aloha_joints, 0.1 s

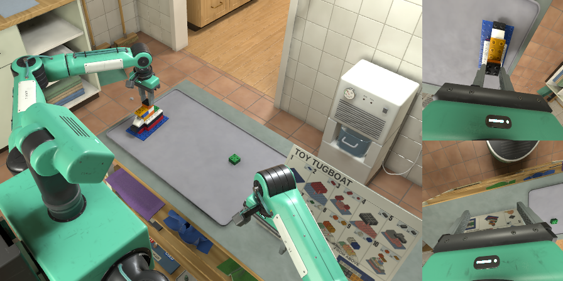R joints 100 65 -78 131 -73 103 -111, 404 -277 254, 0 0 -100, 0 100 0, 110. L joints 97 67 -99 92 92 -86 36, 591 473 127, 1 0 -100, -20 98 0, 31. Torso joints 598. Base. Camera -74 -566 1158, 49 50 -72, 72 -69 1
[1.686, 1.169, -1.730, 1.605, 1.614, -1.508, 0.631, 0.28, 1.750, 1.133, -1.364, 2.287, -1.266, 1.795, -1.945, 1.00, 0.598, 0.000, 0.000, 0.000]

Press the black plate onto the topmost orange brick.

[1.686, 1.169, -1.728, 1.608, 1.615, -1.512, 0.634, 0.16, 1.752, 1.133, -1.363, 2.287, -1.263, 1.797, -1.944, 1.00, 0.598, 0.000, 0.000, 0.000]
